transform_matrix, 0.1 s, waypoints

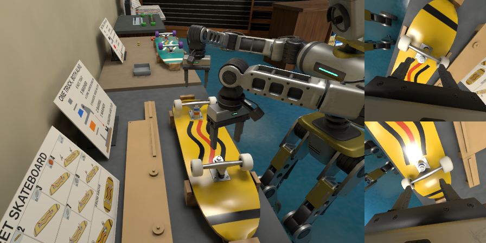R 453 -322 221, 0 0 -100, 89 -46 0, 70. L 533 66 221, 0 0 -100, 100 5 0, 70. Base. Camera 840 517 645, -30 -78 -56, -93 36 -1
right matrix: 0.455 0.890 0.002 0.453 0.890 -0.455 0.002 -0.322 0.002 0.001 -1.000 0.221; gripper: 0.070
left matrix: -0.054 0.999 0.004 0.533 0.999 0.054 0.002 0.066 0.001 0.004 -1.000 0.221; gripper: 0.070
base: 0.000 0.000 0.000

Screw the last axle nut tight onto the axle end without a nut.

done
